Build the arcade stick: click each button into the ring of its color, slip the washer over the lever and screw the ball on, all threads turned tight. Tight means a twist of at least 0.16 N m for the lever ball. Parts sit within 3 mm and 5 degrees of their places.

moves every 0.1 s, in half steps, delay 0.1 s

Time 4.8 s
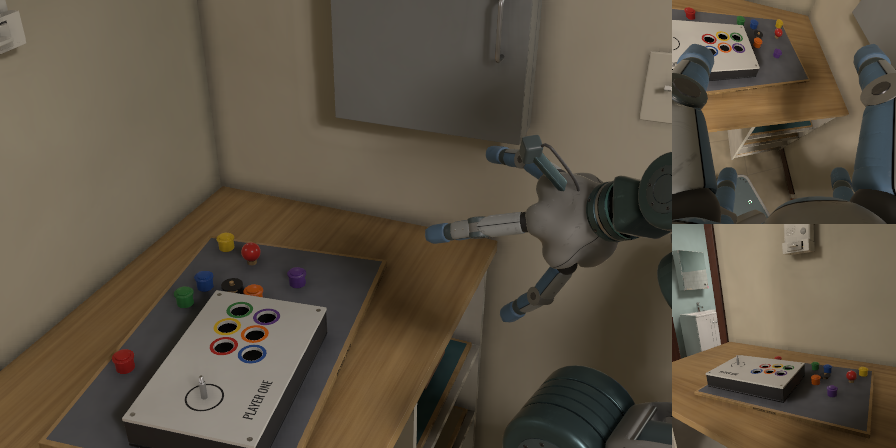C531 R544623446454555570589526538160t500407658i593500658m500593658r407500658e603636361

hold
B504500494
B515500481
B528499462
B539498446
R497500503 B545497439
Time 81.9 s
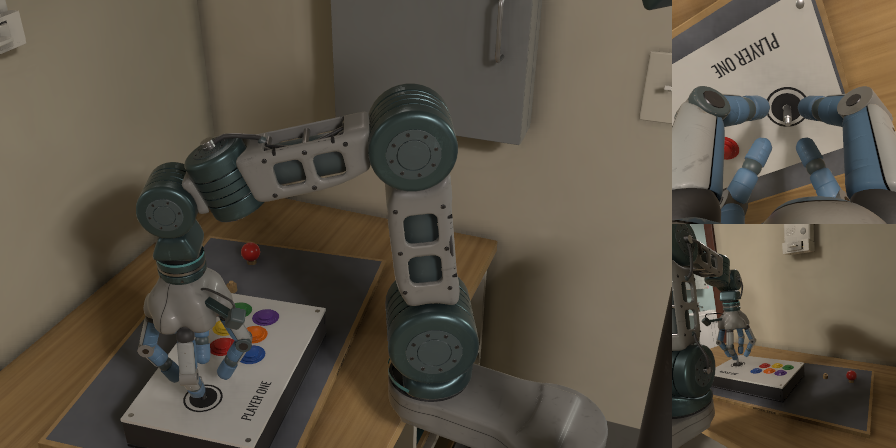C531 R446673454500600500400500493046t500467657i533500657m500533658r467500658e517594452

R506452587500462500500
R506470600500460500500
R505484606501460498500
R507494607501460498500
R507502607500460500500
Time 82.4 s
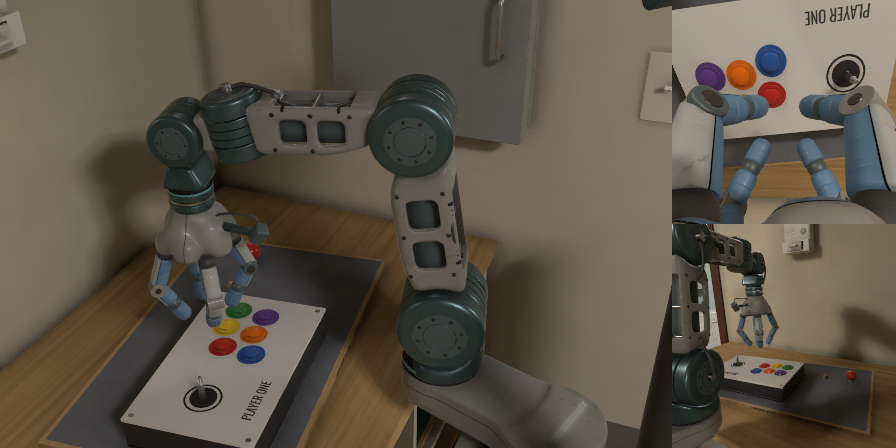C531 R448665480500600500409500458047t500467657i533500657m500533658r467500658e517595461

R507508607500460500500
R508510605500462500500
R508514605502462501500
R508518605502460501500
R506522605502460501500
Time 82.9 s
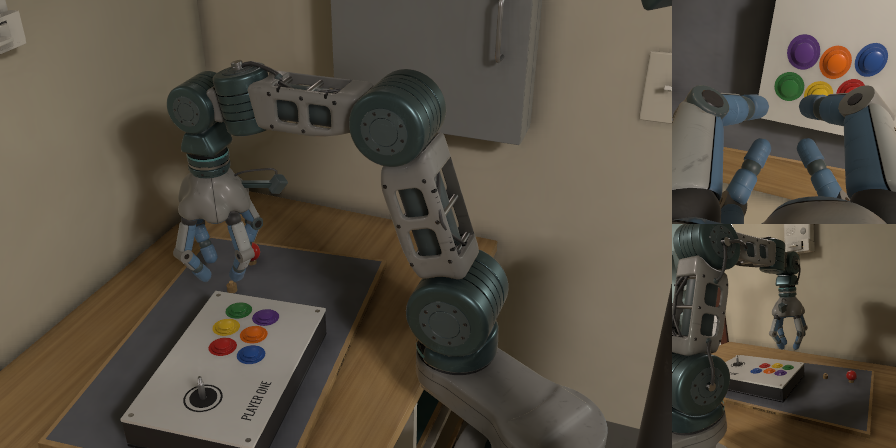C531 R450668508500600500430500429047t500467657i533500657m500533658r467500658e513598474

R506524605502460501500
R507526603502460501500
R508528601502460501500
R506532600500460500500
R504536599502460501500
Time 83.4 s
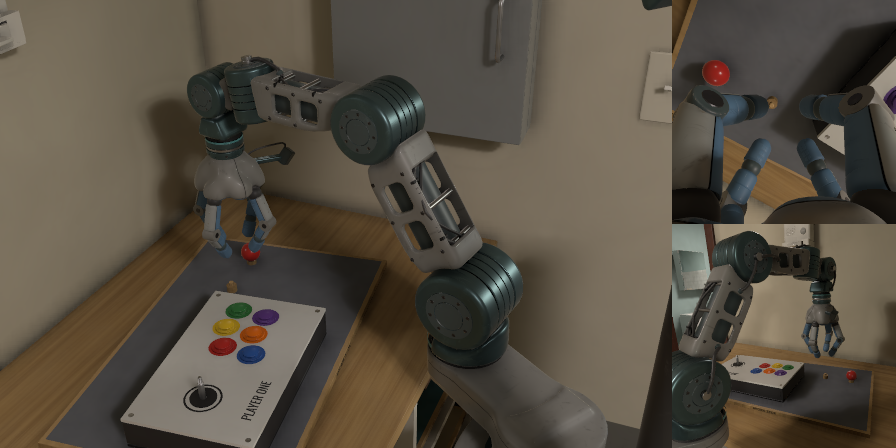C531 R452675535500600500460500408047t500467657i533500657m500533658r467500658e508607490

R505542593502460501500
R506542582502462501500
R502540561502466501500
R500536538502472501500
R499522517502484501500
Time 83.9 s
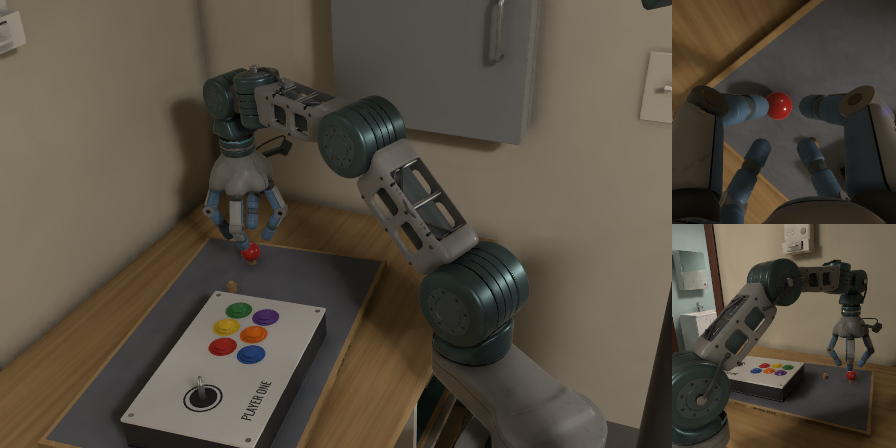C531 R453686554500600500491500400047t500466657i533500657m500533658r467500658e503618502

hold
hold
hold
hold
R501520498
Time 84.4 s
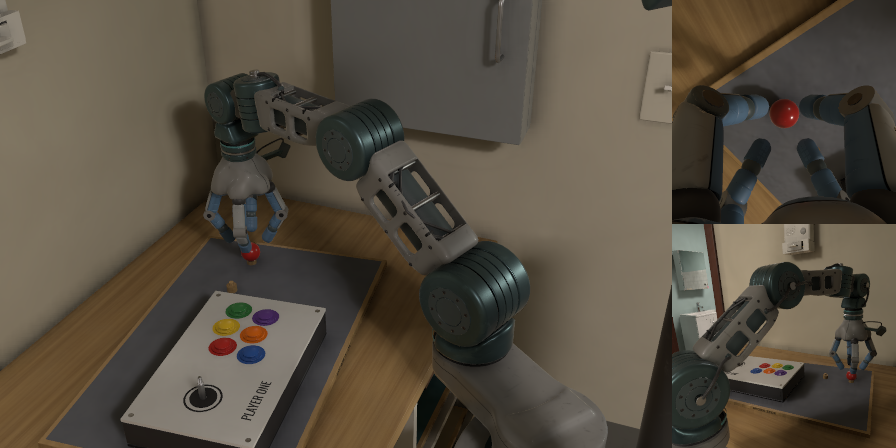C531 R453687555500600500494500400047t500466657i533500657m500533658r467500658e503618503

R503540499499498502500
R502542501
R500530500
R499516497
hold
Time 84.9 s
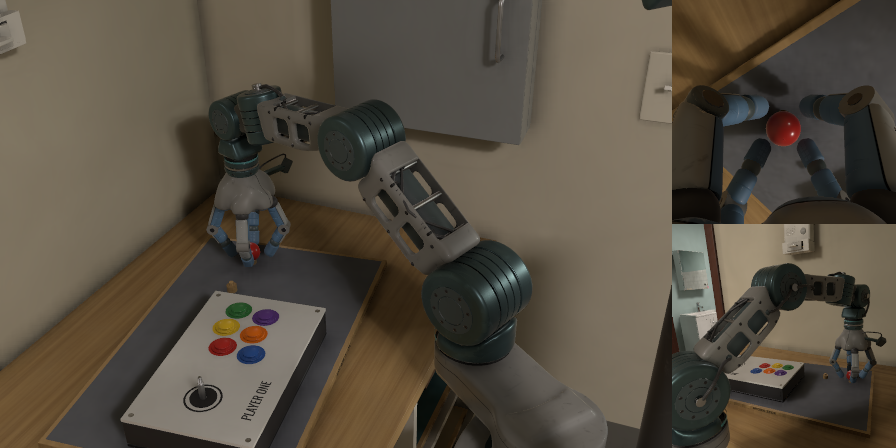C531 R453695554499600500495500400047t500466657i533500657m500533658r467500658e504619504

hold
Rt500505500i494500500m500493500r507500500
Rt500504500i497500500m500497499r503500499
Rt500503499i494500498m500493498r507500498
Rt500504500i496500500m500495500r505500500
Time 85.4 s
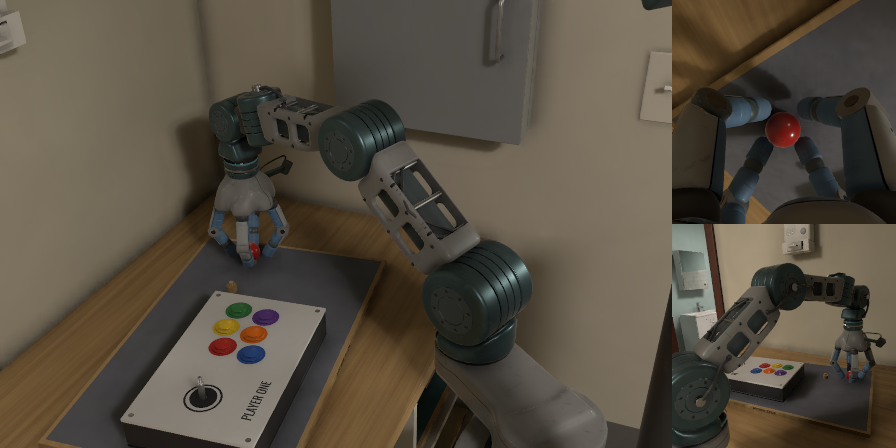C531 R453695554499600500494500400039t500470657i530500657m500529657r471500657e504619504

Rt500504500i496500500
Rt500503501m500497501
Rt500504500i496500500m500496500r504500500
Rt500504500i496500500r501500500
Rt500502499i498500499m500496498r504500498
R500500500t500504498i493500497m500491496r509500496
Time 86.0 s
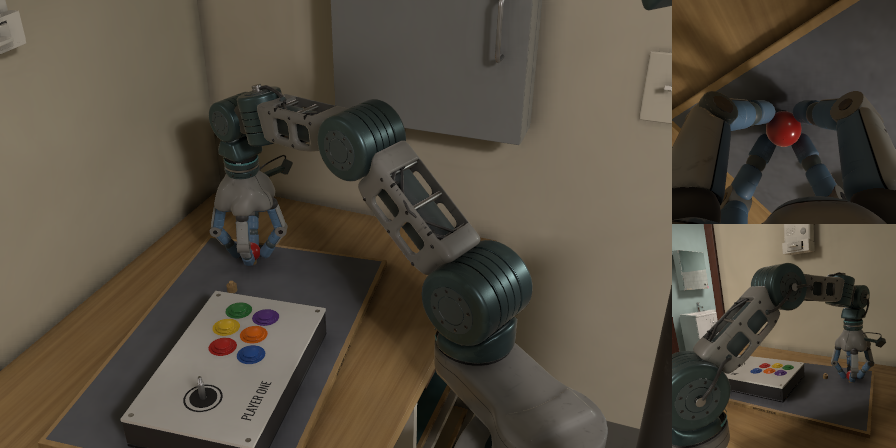C531 R453695554499600500494500400031t500475658i525500658m500524658r475500658e504619504

Rt500506497i491500496m500489495r511500495
Rm500490496r510500496
Rm500491496
Rt500505498
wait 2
R500486500
R500472496
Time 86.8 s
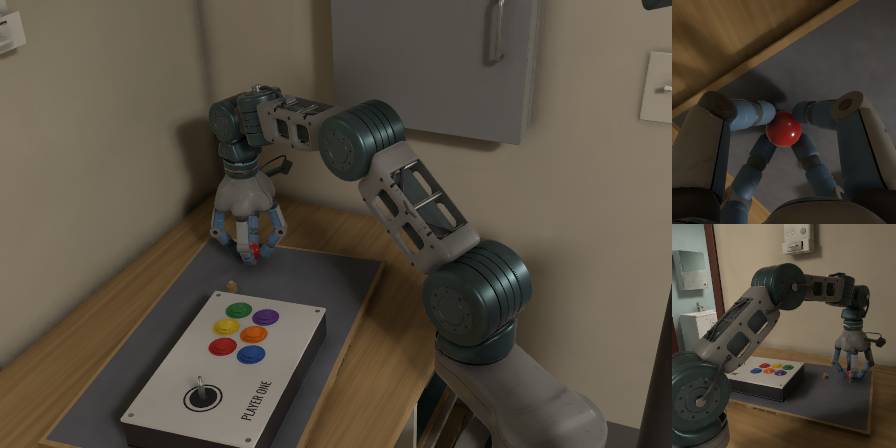C531 R453694554499600500494500400029t500475657i525500657m500523657r476500657e504619504

R498464472500492500500
R496462443500484500500
R493464415501476498500
R494466400499474497500
R491470392498472499500t500506498i491500496m500490496r510500496
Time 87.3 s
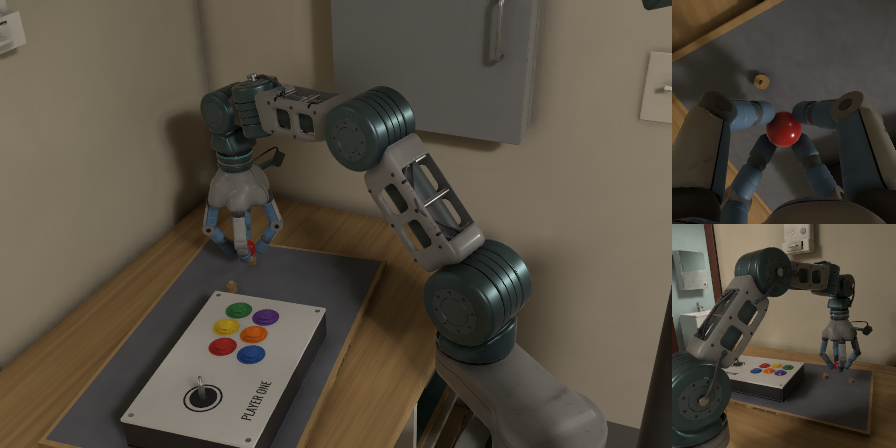C531 R452685538500600500510500400029t500475657i525500657m500523657r476500657e508609493

R491472392498470499500t500507497i489500495m500488495r512500495
R494474391498470499500t500508496i488500494m500487494r513500494
R492474390498472499500e527474453
R492476390498472499500i488500495
R493478393498472499500
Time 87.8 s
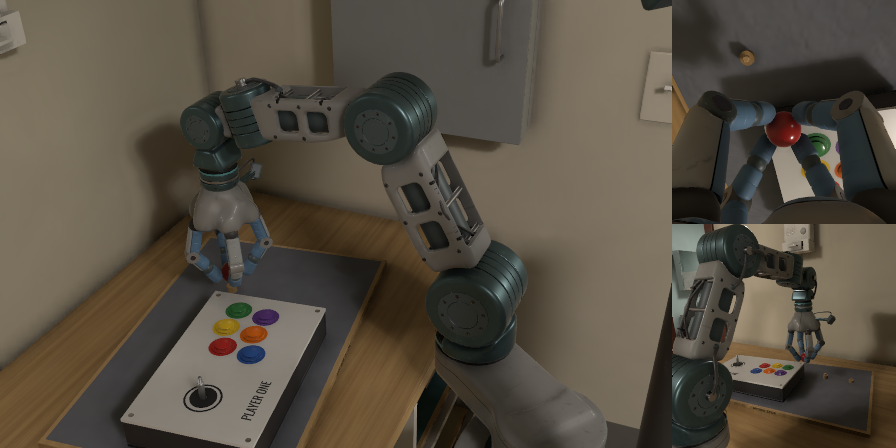C531 R450678510500600500535500406029t500475656i524500656m500523657r476500657e514600479

R492478390500472500500
R492480390500470500500
R494480391498470499500t500506498i490500496m500488495r511500496
R492482390498472499500t500507497i488500495m500487494r513500495
R492484390498472499500t500506498i489500496m500488495r511500496
